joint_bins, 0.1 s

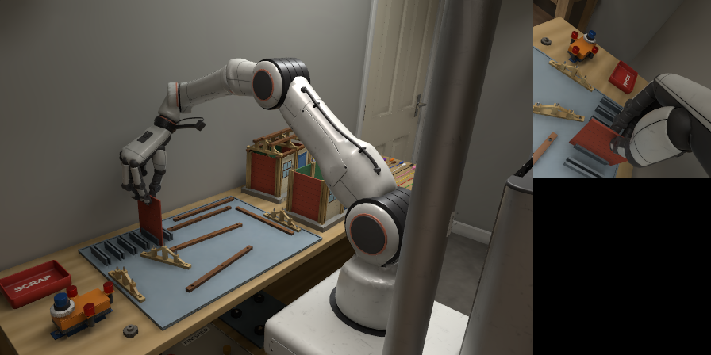R joints 4 47 61 10 92 -131, 729 81 146, 0 0 -100, 2 100 0, 0, tips 21 57 176, 34 75 178, 8 76 177, -14 58 85, -30 58 77. Torso joints 580. Base. Camera -208 623 616, 63 -69 -36, -73 -68 4

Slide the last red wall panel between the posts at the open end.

128 128 128 128 128 128 0 128 128 128 128 128 128 128 128 128 128 128 126 128 129 126 128 128 128 128
